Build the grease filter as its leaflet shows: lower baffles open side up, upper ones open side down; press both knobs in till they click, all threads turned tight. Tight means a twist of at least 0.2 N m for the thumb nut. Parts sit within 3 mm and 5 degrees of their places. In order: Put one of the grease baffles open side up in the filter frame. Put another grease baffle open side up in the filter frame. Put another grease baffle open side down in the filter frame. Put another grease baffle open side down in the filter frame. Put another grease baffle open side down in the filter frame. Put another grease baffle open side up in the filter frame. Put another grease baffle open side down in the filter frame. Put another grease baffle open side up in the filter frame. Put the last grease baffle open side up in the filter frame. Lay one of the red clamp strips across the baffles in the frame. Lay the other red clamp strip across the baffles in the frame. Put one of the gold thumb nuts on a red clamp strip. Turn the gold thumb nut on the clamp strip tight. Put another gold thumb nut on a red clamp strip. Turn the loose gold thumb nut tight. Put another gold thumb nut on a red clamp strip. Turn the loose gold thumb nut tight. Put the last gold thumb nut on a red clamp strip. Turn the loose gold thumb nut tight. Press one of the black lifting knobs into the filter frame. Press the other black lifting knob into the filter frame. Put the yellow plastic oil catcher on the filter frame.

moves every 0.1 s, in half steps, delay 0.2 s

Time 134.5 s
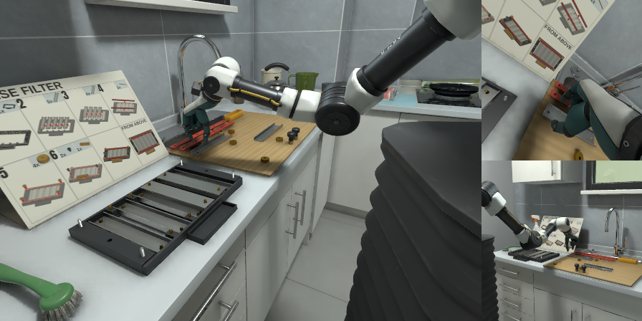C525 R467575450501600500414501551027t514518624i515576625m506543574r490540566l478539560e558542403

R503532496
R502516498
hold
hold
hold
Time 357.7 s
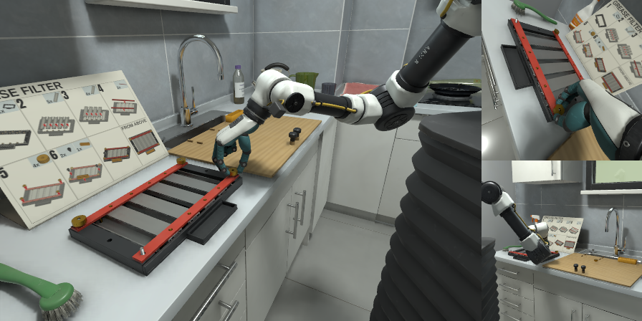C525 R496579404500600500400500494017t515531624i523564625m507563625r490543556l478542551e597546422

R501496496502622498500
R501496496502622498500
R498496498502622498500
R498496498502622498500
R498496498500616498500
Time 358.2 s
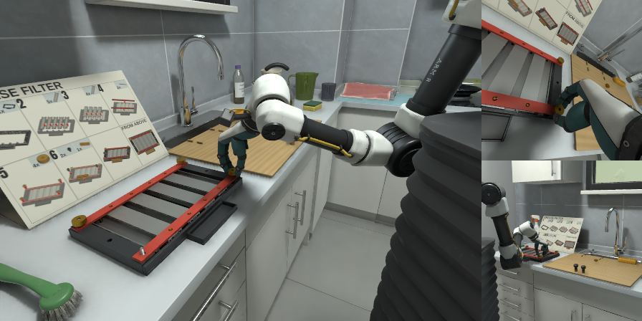C525 R496579403499600500440500580017t515531624i523564625m507563625r490543556l478542551e588560386

R500496498502582498500
R500496498502542498500
hold
hold
hold
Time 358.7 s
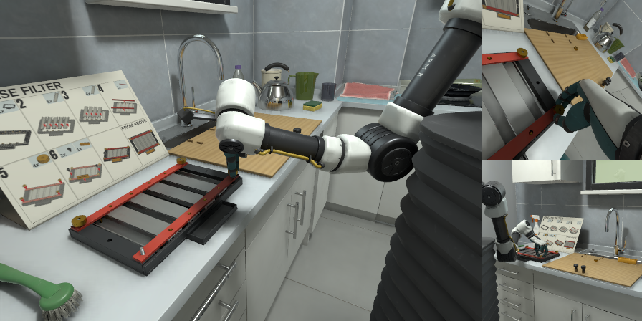C525 R495580403500600501502499600017t515531624i523563625m507563625r490543556l478542551e572556374

R500494498500496500500t502509498i499495499m500497499
R500494498500490500500t500501500i500499500m500499500
R502494498500472500500t500498500i500502500m500502500
R502496498500448498500t500496500i500504500m500504500
R502496498500416498500
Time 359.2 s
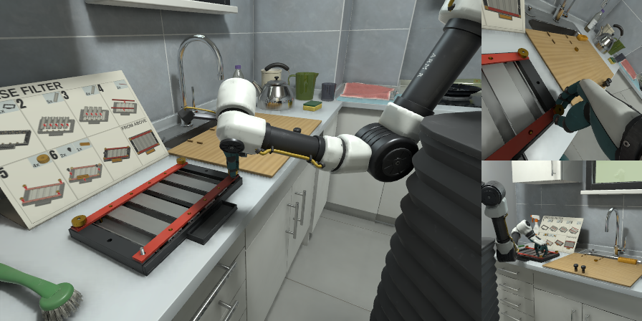C525 R495579403500600501498499600019t515530624i523564625m507563625r490543556l478542551e572556374

R502496498500392500500i500502500
R504496501500380502500r500498502l500499501
R504496501500376502500m500501500r500498506l501498505
R504496499500376500500i500501500r500500505l500498504
R502498498500376500500t500499500r500500503l501498504
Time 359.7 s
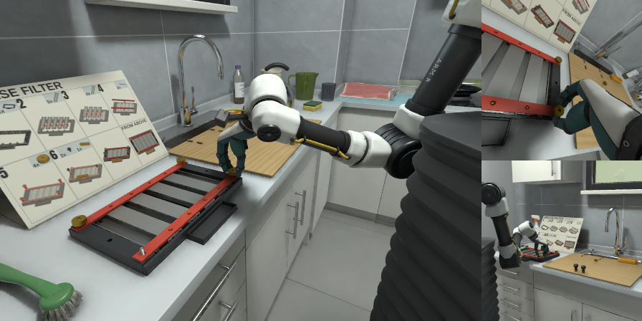C525 R495579404500600501429500570026t515526624i523567625m507567625r490541557l478541551e586560384

R501498496498382500500r500500502l500499504
R500498498498386500500r500500502l501499504
R502496498498392500500r500500502l500500503
R502496500498396500500r500500502
R500496500498400500500r500500502
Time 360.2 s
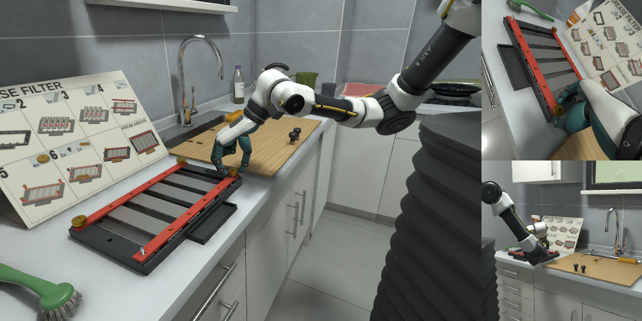C525 R496579403500600501402500480028t515526624i523568625m507568625r490541563l479539558e596548420

R498496500498400500500
R498496500498398498500r500500501
R498496500498394498500r500499501
R498496498498388498500
R501496496496404499500
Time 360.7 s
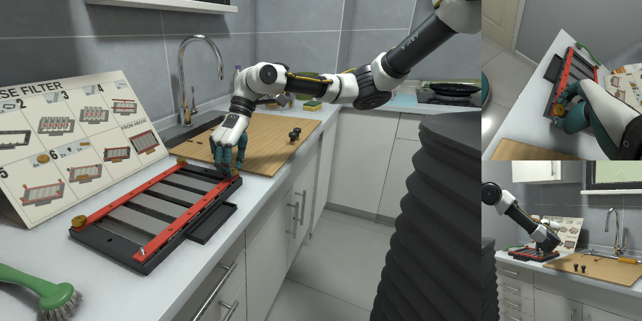C525 R496579404500600501449501414028t515526624i523568625m507568625r490541565l478539559e587535433

R501494494496444499500
hold
hold
hold
hold
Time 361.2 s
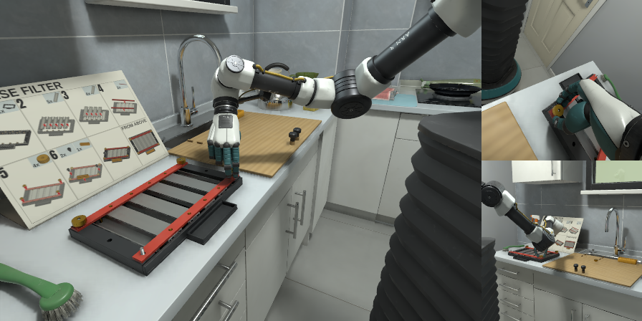C525 R495579403499600499499499400028t515526624i523568625m507568625r490540566l478539559e571538423

R502496500502504498500t500505500i500495500m500495500
R502498502502510498500
R502498502500528500500i500495500m500495500
R502498500500550502500t500504500i500499500m499500500
R504496501500576500500t501504499i500497499m500498499
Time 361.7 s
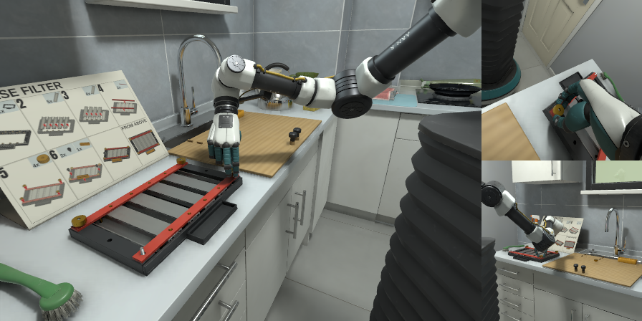C525 R495579404500600500495500400021t515529624i523565626m507564625r490540566l478539559e571538423

R504498501502592500500t502511497i499493498m500494498r500501498l501501498
R502498500500602500500t503517494i498489497m500490496r500500497
R502498498500602502500t502517494i498488496m499489495l501501497
R502496498500602502500t502517494i498488496m499489495r500500497
R503496496502604502500m499489496r500500497l500500498
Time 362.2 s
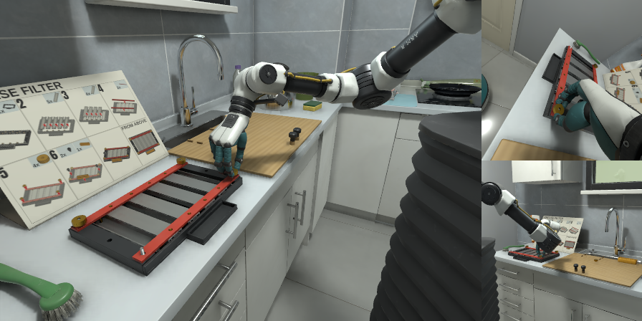C525 R495579404501600500434500425017t515532624i524565626m507564625r490540564l479540558e587535433

R501496496502608500500l500500498
R501496496500612500500r500500497l500500498
R500496498500614500500
R500496498502618500500m500491496r500501497l500501498
R500496498502622498500
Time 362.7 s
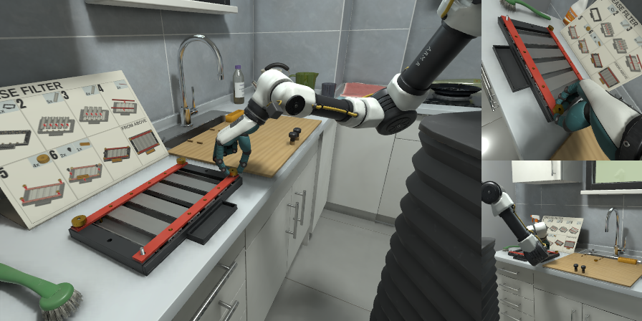C525 R496579404500600499400500503016t515532624i524564625m505562625r490540560l479540554e597548420

R500496498502626498500
R500496498502628498500t500519494m500493497r500501498l500501498
R500496498502628498500
R498496498502626498500
R500496498502596498500i498490497r500502499
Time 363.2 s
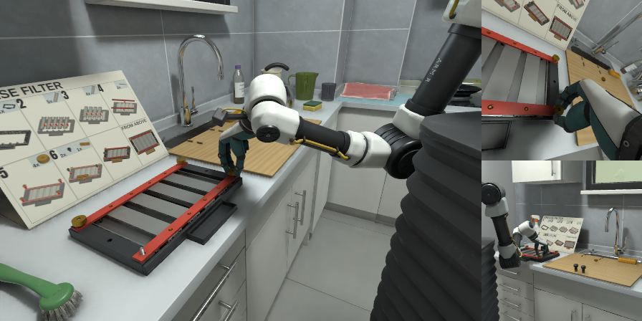C525 R496579403499600499450500586017t515531624i524563625m505561625r490542557l478542552e586560384

R500494500502552498500
R502494500
hold
Rt504520493
Rt503514496i499494498m500494498
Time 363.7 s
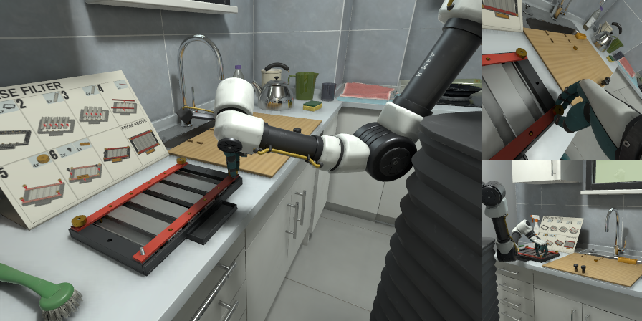C525 R495579403500600500502500600017t513530624i524562625m505562625r490543555l478542551e571556374

R502496500500496500500t501504499i500498499m500498499
R502496500500488500500t499499500i500501500m500501500
R502496500500468500500t499497500i500503500m500504500
R502498498500444500500t499497500i500504500m500504500
R502498498500414500500
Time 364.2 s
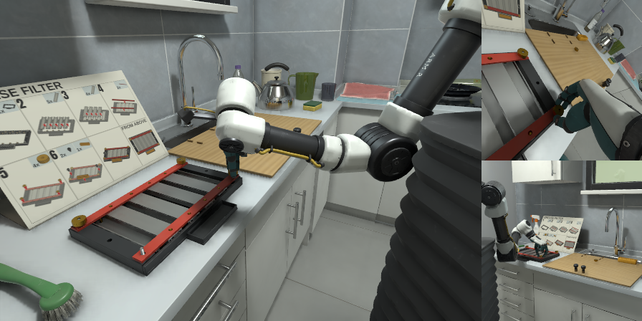C525 R495579404500600500497500600020t514528624i524563625m505563625r490543555l478542551e572556374

R504498499500390500500m500502500
R504496501500378500500t501499500r500499502l500499501
R502496500500374502500i500501500r500498506l501498505
R500496500498376502500t502500500m501501500r500498504l500499504
R502496498498378502500r500497504l501498504
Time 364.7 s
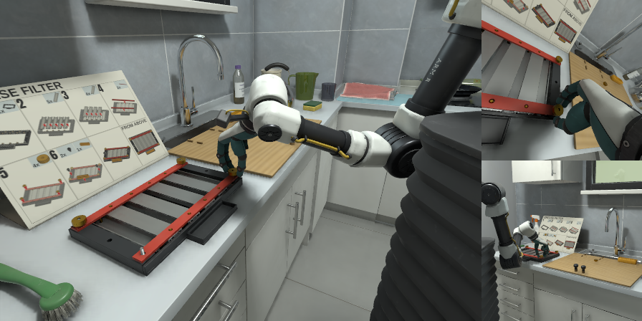C525 R496579404501600501427500569026t513526624i524567625m505567625r490543557l478541551e587560385

R503496496498382500500t501500500r500498504l501499504
R503496496498386500500l501499504
R501496496498390500500
R500496498498396500500r500500502
R498496498498400500500l500500501
